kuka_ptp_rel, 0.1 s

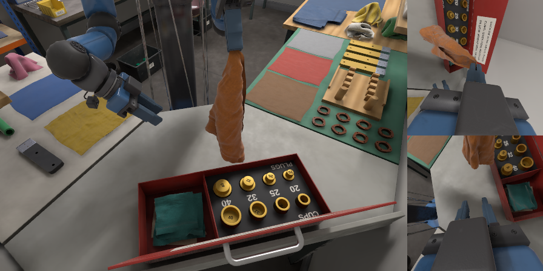R joints -4 17 94 41 -104 -76, 526 -44 217, -2 64 -77, 100 3 0, 32. L joints -14 11 138 -13 -105 99, 530 150 402, 72 4 -69, 69 4 72, 2. Torso joints 767. Base. Camera 947 58 625, -64 4 -77, 8 100 -2

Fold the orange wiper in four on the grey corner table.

L: GRIP(0.0)
